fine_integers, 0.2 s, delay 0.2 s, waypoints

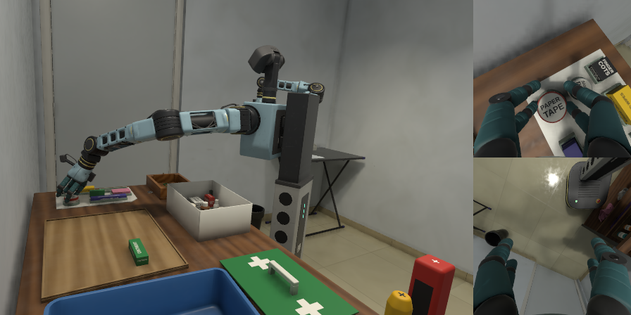R 263 -394 328, 0 0 -100, 0 100 0, 112, tips 19 -66 131, 19 66 131, -19 66 131, -19 -66 131. L 575 591 41, 43 25 -86, 50 -87 0, 33, tips 19 24 131, 19 -24 131, -19 -28 132, -19 28 132. Base. Camera -466 1237 439, 46 -87 -19, -87 -48 8
26330,-39358,32813,13,-31395,-3,11170,1858,-6585,13116,1857,6570,13121,-1857,6570,13121,-1857,-6569,13122,57498,59069,4061,-28102,-7531,-7570,3276,1861,2447,13118,1857,-2449,13114,-1857,-2823,13161,-1857,2830,13154,0,0,0

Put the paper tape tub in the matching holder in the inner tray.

26359,-39339,32809,16,-31401,0,11170,1858,-6583,13116,1857,6567,13123,-1857,6567,13123,-1857,-6567,13123,57449,59117,3468,-27990,-7667,-7651,3237,1860,2450,13143,1857,-2426,13122,-1857,1175,11359,-1857,-1271,11255,-38,12,9
